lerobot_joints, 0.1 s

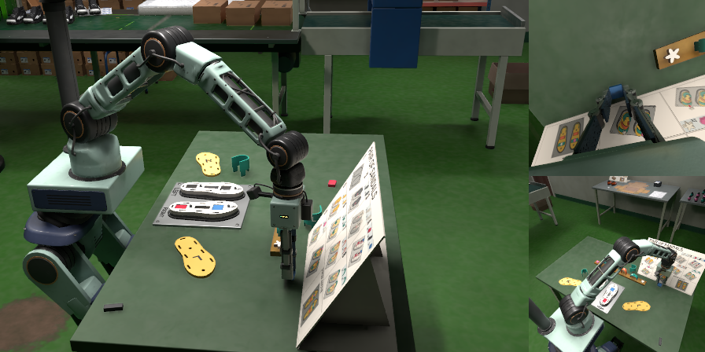R joints 25 49 -3 76 2 55 -23, 570 -268 863, 0 0 -100, 8 100 0, 27. Torso joints 328. Base. Camera 677 -1363 1616, -13 89 -43, 99 13 -3
{"j1.pos": 24.6, "j2.pos": 48.9, "j3.pos": -2.7, "j4.pos": 75.7, "j5.pos": 2.4, "j6.pos": 55.2, "j7.pos": -23.1, "grip.pos": 19, "t1.pos": 327.6, "forward.pos": 0.0, "left.pos": 0.0, "turn_left.pos": 0.0}

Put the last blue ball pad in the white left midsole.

{"j1.pos": 22.9, "j2.pos": 43.2, "j3.pos": -2.6, "j4.pos": 81.2, "j5.pos": 2.3, "j6.pos": 56.1, "j7.pos": -21.8, "grip.pos": 11, "t1.pos": 327.6, "forward.pos": 0.0, "left.pos": 0.1, "turn_left.pos": 0.0}
